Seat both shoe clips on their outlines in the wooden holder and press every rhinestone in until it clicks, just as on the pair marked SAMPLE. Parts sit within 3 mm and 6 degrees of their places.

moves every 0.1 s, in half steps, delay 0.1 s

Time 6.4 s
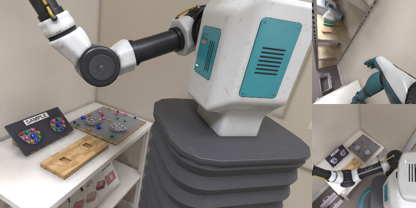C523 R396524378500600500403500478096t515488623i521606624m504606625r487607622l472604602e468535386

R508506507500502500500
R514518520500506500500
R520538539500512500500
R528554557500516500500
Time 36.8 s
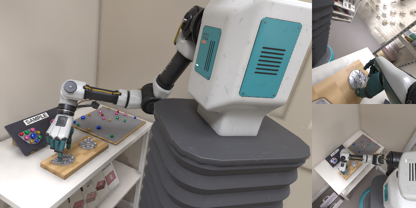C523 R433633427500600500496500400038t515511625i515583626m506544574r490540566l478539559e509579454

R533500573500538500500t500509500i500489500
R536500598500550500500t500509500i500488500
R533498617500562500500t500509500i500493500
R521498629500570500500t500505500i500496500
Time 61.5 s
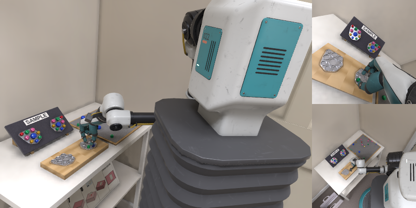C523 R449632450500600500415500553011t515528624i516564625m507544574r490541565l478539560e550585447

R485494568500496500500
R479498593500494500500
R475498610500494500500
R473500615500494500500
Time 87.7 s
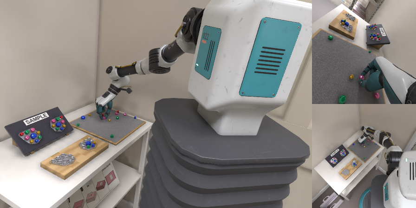C523 R451641522500600500426500432003t515534625i516560626m506544567r491540559l479540554e513549492

R501468488
R502472479500502500500m500501497r499501499
R501482469500504500500
R499490450500508500500r499501499l500501499
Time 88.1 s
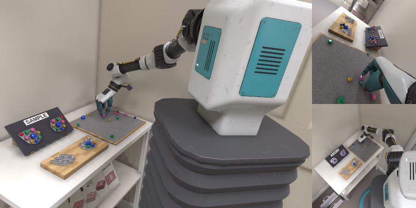C523 R451636521500600500426500432003t515534624i516560626m506544564r491541557l479540552e519544497

R498494428500514500500
R499496406500518500500
R499498393500522500500r500502499
R499494402500522500500
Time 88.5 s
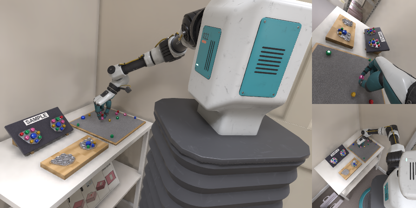C523 R451635508501600501421501439003t515534624i516560626m506545563r490542556l478542551e525535502

R497492422498518501500
R497490440498516501500
R497490446500516500500
R497488446500514500500
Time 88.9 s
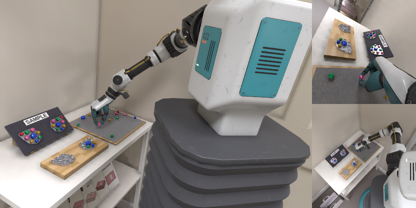C523 R451635493501600500414501449003t515534624i516560626m506545563r490543556l478542551e529531504

R497486444501514502500
R499486441501518502500
R500486436501522502500
R499488435500522500500
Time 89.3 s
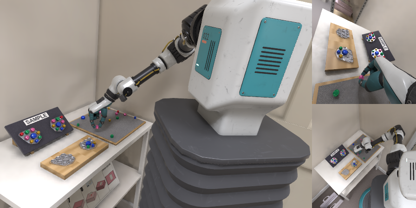C523 R450633482501600500409501459003t515534624i516560626m506545563r490543556l478542551e536537502

R497492427500526500500
R497494420500530500500
R496496429501526502500
R496496449501520502500
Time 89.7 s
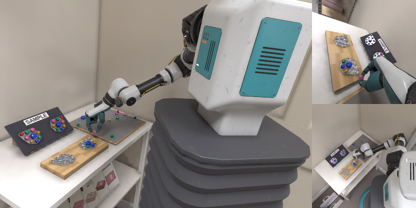C523 R450632468501600500403501476003t515534624i516560626m506545563r490543556l478542551e545552494

R497502469500512500500
R499510483500506500500
R499518492
R498522496
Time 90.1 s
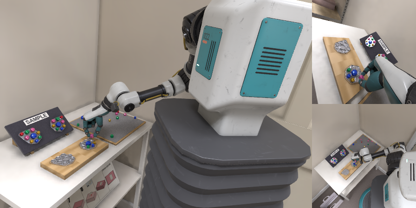C523 R450632461500600500401500486003t515534624i516560626m506545563r490543556l478542551e549563484

R499516498
hold
hold
hold
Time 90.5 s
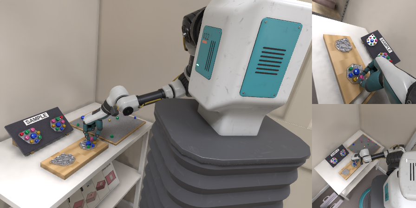C523 R450636461500600500401500486003t515534624i516560626m506545563r490543556l478542551e550566481

hold
hold
R497500499
R498502501
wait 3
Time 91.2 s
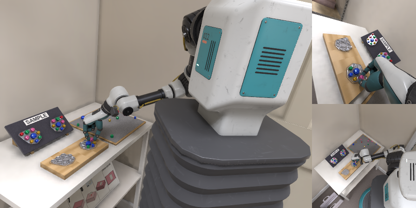C523 R450636461500600500401500486003t515534624i516560626m506545563r490543556l478542551e549566481

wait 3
R498500496
hold
R498502496
R498502496
R498502496
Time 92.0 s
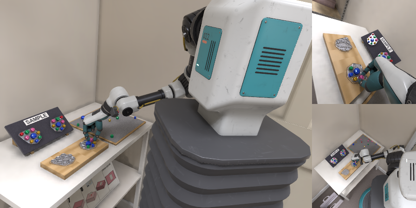C523 R450637461500600500401500486003t515534624i516559626m506545563r490543556l478542551e549566480

R499502498
hold
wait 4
Rt501506498i501494498
Rt500501500i500500501
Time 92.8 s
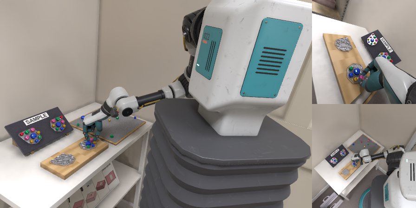C523 R450637461499600500401499486003t515534624i516559626m506545563r490543556l478542551e549567480

Rt500498500i500502500
Rt500497500i499505500
Rt500493499i499510499m500500502r500499502l500499501
Rt500493499i499511499m500497504r500496504l501497503
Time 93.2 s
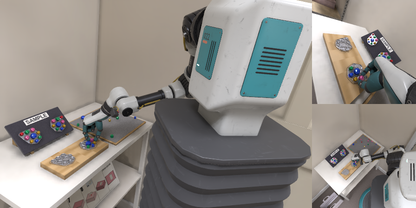C523 R450637461500600500401500486008t515530625i516560625m506545563r490543556l478542551e549567480

Rt500497500i499511500m500500505r500499505l501498505
Ri499503500m500500504r500499503
Ri500498500m500500506r500501504l500500502
Rt500501500m500500503r500500504l500500502
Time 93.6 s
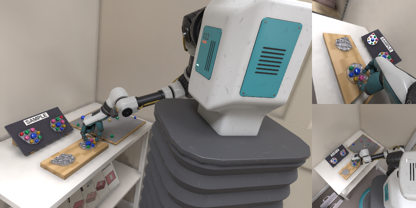C523 R450638461500600500401500486017t515525624i515571625m506544568r490541560l479539555e549567480

Rm500500502
Rm500500502r500500502l501500502
Rm500500502r500500502
R499496498t500502500i500497501m500500503r500499502l500500502
R499480498t500504499i500498500r500499501l500500501
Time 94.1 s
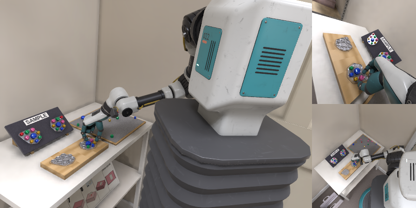C523 R450637461500600500401500486015t515526624i515568625m506543572r490541565l479539558e549567480

R500464500t500502500i500497500l500500501
R501462506500506500500t500504499i500496499
R503474521499514498500t500498500i500501500
R508486547499528498500t500503499i500496499
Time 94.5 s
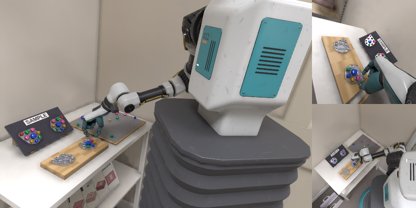C523 R450632462500600500401500488009t515530624i515564625m506543574r490540566l479539559e549563484

R512492574502542499500t500499501i500501501
R516498598502556499500t500499501
R520498612500566500500
R522498626500574500500
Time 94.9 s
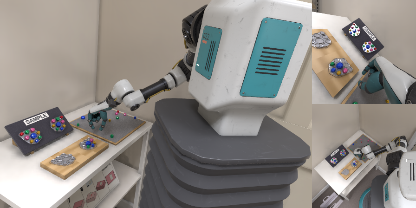C523 R453631478501600500402501519011t515529624i515566626m506543574r490540566l479539559e548552493

R524498639501580502500
R523500637503580501500
R522504631502576499500
R517510600502560499500
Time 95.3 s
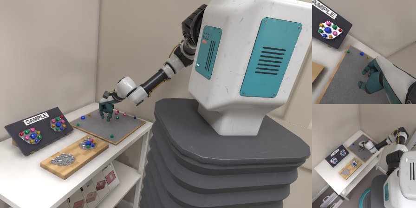C523 R457632505500600500425500566011t515528625i515566626m506543574r490540566l479539559e542538501

R513516567500542500500
R509520533500524500500
R506520517500514500500
R501512506
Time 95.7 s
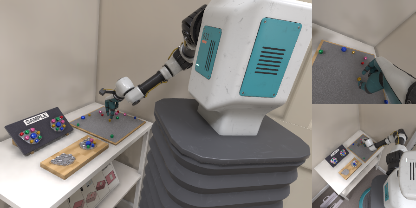C523 R459635518500600499444501583011t515528625i515566626m506543574r490540566l479539559e542542500

R501504502502502499500
R499498498
hold
hold
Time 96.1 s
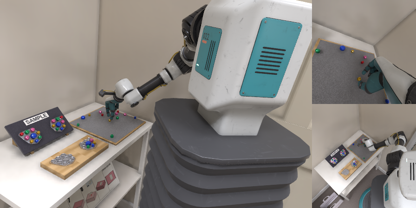C523 R460637519500600500446500584011t515528625i515566626m506543574r490540566l479539559e543546498

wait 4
R501508497
R501518497
R501520497
R499514498
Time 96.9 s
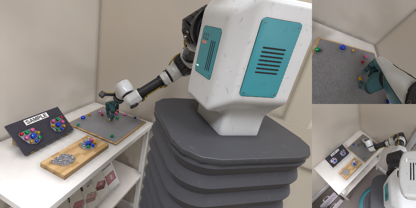C523 R460639519500600500446500584011t515528625i515566626m506543574r490540566l479539559e543549496

hold
hold
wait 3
Rt500506500i500493500
hold
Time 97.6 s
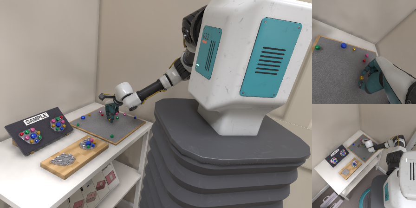C523 R460641519500600500446500584011t515528625i515566626m506543574r490540566l479539559e544552494

Rt500506500i501492500
Rt500505500i501492500
Rt500505500i501492500
Rt500504498i501494497
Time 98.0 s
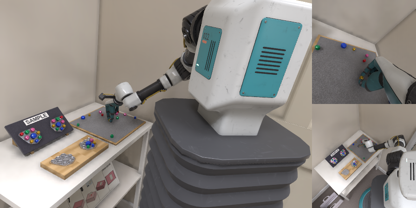C523 R460641519500600500446500584002t515534625i516558627m506543574r490540566l479539559e544552494

Rt501509497i502491496m500500498r500500498l500501498
Rt501513495i502488495m500500497r500500497l501500497
Rm500500497r500500497l501501497
Rm500500497r500500497l501501498
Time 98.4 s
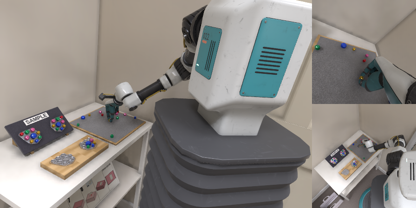C523 R460641519500600500446500584001t515534625i516557626m506543573r490540565l478539558e544552494

Rm500500497r500500497l501501498
Rt502512497m500500497r500500497l500500498
hold
Rm500500497r500501497l500500498
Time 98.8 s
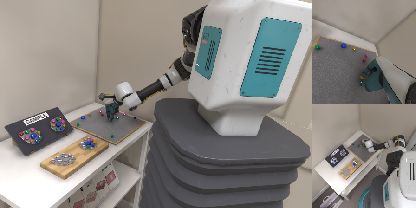C523 R460641519500600500446500584000t515535624i516557626m506544569r490540561l479540555e544552494

R499488498
R498480496
R497472488500502500500t502512496m500500497r500501498l500501498
R495468474
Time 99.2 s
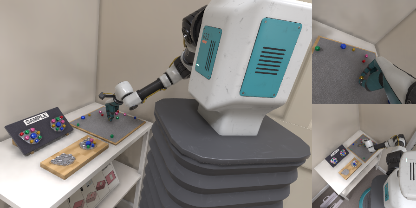C523 R460639519500600500446500584000t515535625i516557626m507544566r490541558l479540553e544550495

R488466450500504500500
R483468429500508500500m500501499r499501499
R476472403500510500500
R472478385500512500500
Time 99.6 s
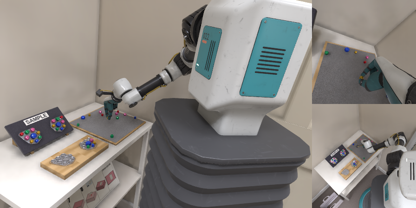C523 R458634510500600500449500586000t515535624i516557626m507544563r490542556l478541551e543548496

R470486371500512500500
R468494367499514498500
R466498364499514498500
R466498362500514500500
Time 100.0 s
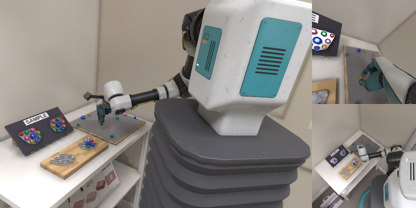C523 R453631486500600500456500590000t515535624i516557626m507545563r490542556l478541551e543571476

R469500369502514499500
R471500379500512500500
R478498403500510500500
R483500429500508500500
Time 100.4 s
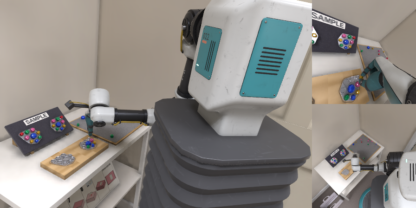C523 R447631461500600500465500594000t515535624i516557626m507545563r490542556l478541551e536587443

R491508456
R495514474
R499520489
R500524496
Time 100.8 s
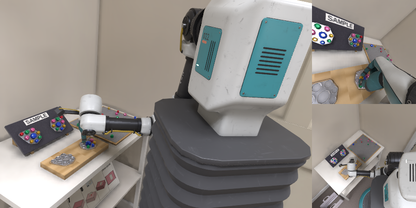C523 R444632450500600500468500595000t515535624i516557626m507545563r490542556l478541551e533589431

R502516499
R501506497
hold
hold
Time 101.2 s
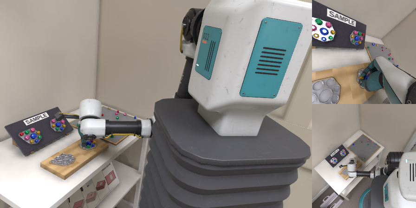C523 R444636450500600500468500595000t515535624i516557626m507545563r490542556l478541551e533589430

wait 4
R502498499
R502500499500502500500
R502502499
R501504497
hold
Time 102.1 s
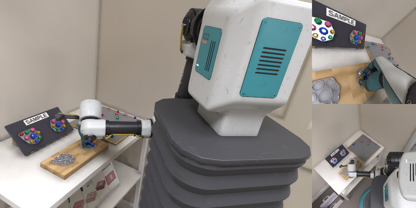C523 R444637450500600500469500595000t515535624i516557626m507545563r490542556l478541551e533589430

hold
hold
R499500498
hold
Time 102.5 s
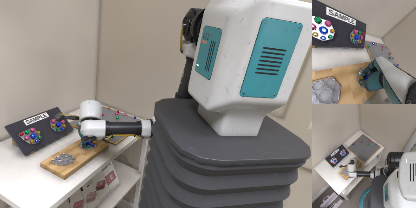C523 R445637450500600500469500595000t515535624i516557626m507545563r490542556l478541551e533589430

R499498498
hold
hold
Rt501506498i501494498
Rt500501500i500500501
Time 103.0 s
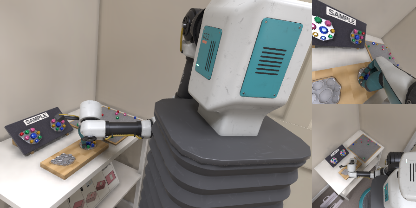C523 R444637450500600500469500595001t515535624i516557626m507545563r490542556l478541551e533589430

Rt500498500i500502500
Rt500496500i499505500
Rt500493500i499510499m500500502r500499502l500499501
Ri499511499m500499505r501497503l501497503
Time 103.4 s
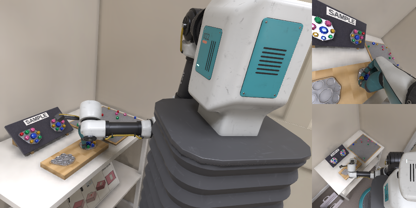C523 R444637450500600500469500595005t515532625i516558625m507545563r490542556l478541551e533589430

Rt500497500i499511500m500499504r500499506l501498505
Rm500499506r500499504
Rt500501500i500499501m500501504r500500503l500500502
Rm499501504r500500502l500500502
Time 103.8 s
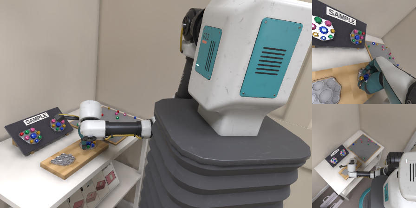C523 R444637450500600500469500595014t515527625i515569625m507543569r490540562l479539556e533589430

Ri500496500m499500502r500500502
Rm500500502r500500502
Rm500500502r500500502l501500502
R502496499t500498500i500500499m500500502r500500502
R502480499i500501500
R501464502l500500501
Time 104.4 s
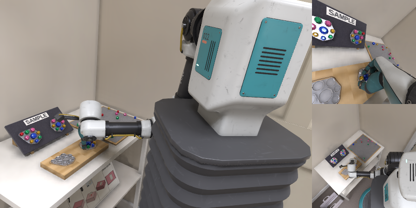C523 R444637450500600500469500595012t515528625i515565625m506544573r490540565l479539559e533589430

R502462510500502500500
R508474523500504500500i500501500
R517486547500508500500
R523492571500512500500
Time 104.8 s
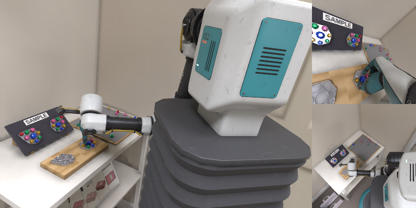C523 R445632452500600500470500596014t515526625i515567625m506544574r490540566l479539560e533589433

R531496596500516500500
R535496611500518500500
R541498624502520499500
R543496628502520499500
